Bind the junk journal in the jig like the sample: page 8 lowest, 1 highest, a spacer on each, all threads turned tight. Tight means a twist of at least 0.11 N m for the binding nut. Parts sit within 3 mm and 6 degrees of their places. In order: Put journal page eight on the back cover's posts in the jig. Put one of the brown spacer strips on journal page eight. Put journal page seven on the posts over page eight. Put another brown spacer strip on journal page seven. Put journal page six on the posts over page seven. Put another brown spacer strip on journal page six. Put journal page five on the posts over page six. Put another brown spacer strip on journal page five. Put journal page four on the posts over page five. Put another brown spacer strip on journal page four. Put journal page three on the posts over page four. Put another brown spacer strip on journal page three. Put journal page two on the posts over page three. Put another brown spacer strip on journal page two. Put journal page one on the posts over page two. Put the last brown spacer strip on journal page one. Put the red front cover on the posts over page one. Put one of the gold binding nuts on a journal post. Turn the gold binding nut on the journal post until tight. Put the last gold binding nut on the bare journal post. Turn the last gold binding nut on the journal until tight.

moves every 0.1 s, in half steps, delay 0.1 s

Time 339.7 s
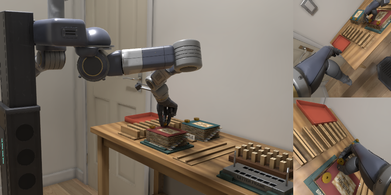C510 R521588601500600500556500583018t515529624i523563626m506562626r490542556l478542551e532510509 L433542645490599493408488463096t515512623i521394624m504394625r487393622l472396602e353534657

R500500500500610500500e492540605
R499500498500598500500
R499500498498576501500e485520573
R499500498498548501500
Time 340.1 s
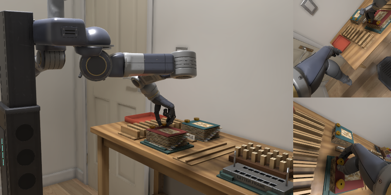C510 R521588601500600501599500514018t514529624i523563626m506562625r490542556l478542551e530518531 L433542645490599493408488463096t515512623i521394624m504394625r487393622l472396602e353534657

hold
hold
hold
Rt502514497i499493498m500494498r499501500
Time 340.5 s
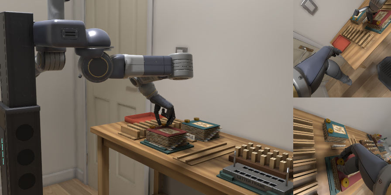C510 R521588601500600500600500500018t514529624i523563626m506562625r490542556l478542551e529519534 L433542645490599493408488463096t515512623i521394624m504394625r487393622l472396602e353534658

R499500498500496500500t501506499i500497499m500497499
R499500498500486500500t500499500i500501500m500501500r500499500
R499500498500472500500t500498500i500502500m500502500r501499500
R499500498500452500500t500497500i500503500m500503500
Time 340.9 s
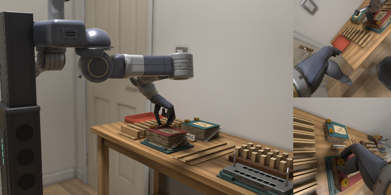C510 R521588601500600500600500508021t515527625i524564626m506563626r490542556l478542551e530518531 L433542645490599493408488463096t515512623i521394624m504394625r487393622l472396602e353534658

R501500497500430500500t500497500i500504500m500504500e513474434
R500498496500412500500
R498498494500402500500t500499500i500503500m500503500r500500502l500499501e506468406
R498500496500402500500t500501500i500501500r499499504l500498504
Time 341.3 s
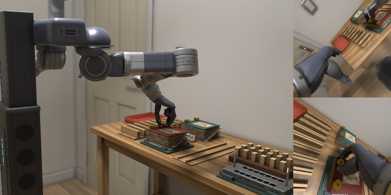C510 R521588601500600500585500552028t514524625i524568626m506567626r491542556l478542551e532514519 L433542645490599493408488463096t515512623i521394624m504394625r487393622l472396602e353534657

R498500496501406502500r499499503l500499503e493452442
R499498498501422502500t501501500m501500500r500499506l501499505e490438472
R502496499503440501500l500500503
R502498499502450499500r500500504l500500503
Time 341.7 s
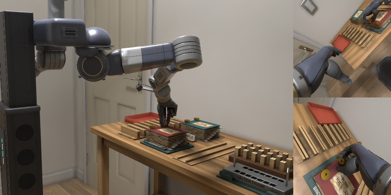C510 R521588601500600499532501595028t515525625i524569626m506568626r490540561l478540555e531504507 L433542645490599493408488463096t515512623i521394624m504394625r487393622l472396602e353534657

R502498499500454500500
R502498499500454500500r500500502l500500502e508560477
R499500498500446500500
R498500496500438500500r500500501
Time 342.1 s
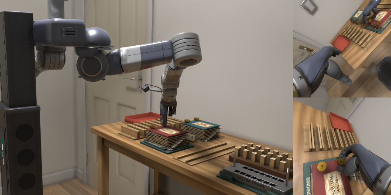C510 R521588601500600500497500600028t515525625i524569626m507568626r490540565l478540558e531506504 L433542645490599493408488463096t515512623i521394624m504394625r487393622l472396602e353534657

R498498496502436499500l501499501
R497498499500424500500
R497500499500408500500e502546562
R497500499500400500500
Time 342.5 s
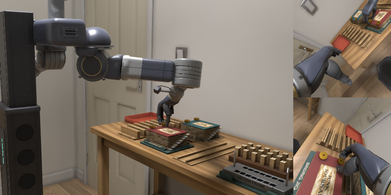C510 R521588601500600500449500586028t515525625i524569626m507568626r490540566l479539560e532524505 L433542644490599493408488463096t515512623i521394624m504394625r487393622l472396602e353534657

R499500498499396498500e496510599
R499500498499394498500
R499498498500394500500e480488613
R498498496500408500500
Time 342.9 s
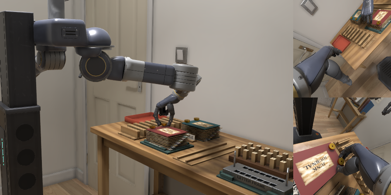C510 R521588601500600500401499515028t515525625i524569626m507568626r490540566l479539560e530526531 L433542645490599493408488463096t515512623i521394624m504394625r487393622l472396602e353534657

R499498498499428498500
R499500498499456498500
R501498497499482498500
R502498495
